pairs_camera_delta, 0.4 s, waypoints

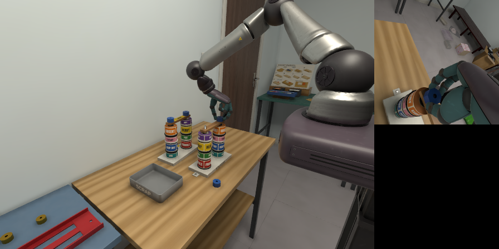R 149 -33 863, 1 94 35, 100 -1 1, 20, tips 16 28 124, 26 64 125, 3 62 124, -10 43 56, -22 42 51. Base. Camera 1283, 0 -94 -35

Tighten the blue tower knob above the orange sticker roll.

position x=-1 y=-1 z=+1 rotation rx=+0.4 ry=+35.0 rz=+13.5 grip=+3 thumb thumb_x=-3 thumb_y=-2 thumb_z=+0 index index_x=+0 index_y=+2 index_z=+0 middle middle_x=+3 middle_y=+5 middle_z=+1 ring ring_x=+0 ring_y=+0 ring_z=+0 little little_x=+1 little_y=+0 little_z=+0 | base forward=+0 left=-1 turn_left=+0.0
